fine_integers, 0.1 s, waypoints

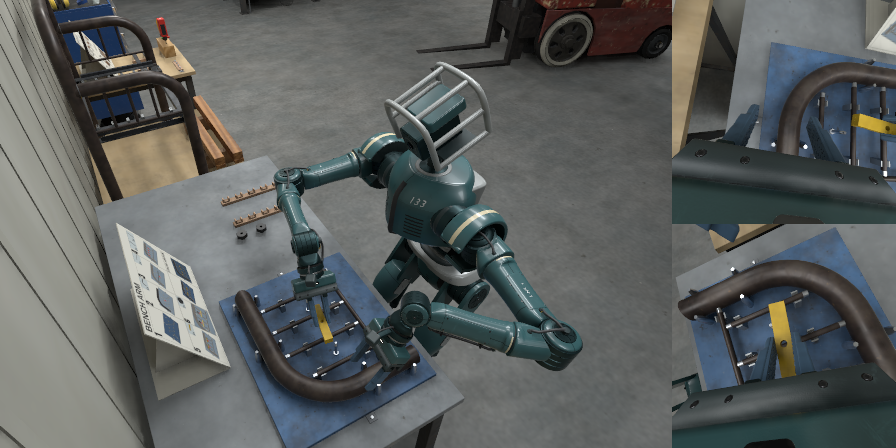R 461 133 119, 10 56 -82, 98 -17 0, 22. L 454 329 151, 55 -6 -83, -10 -100 1, 68. Base. Camera 766 785 1100, -35 -66 -67, -87 49 -1
46143,13296,11950,-20523,-17219,-6389,2183,45369,32865,15101,29650,-1358,8999,6750,0,0,0

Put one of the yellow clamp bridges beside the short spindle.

44978,17375,10950,-18833,-18666,-5916,0,45328,32874,15140,29679,-1286,8989,6750,25,24,-9
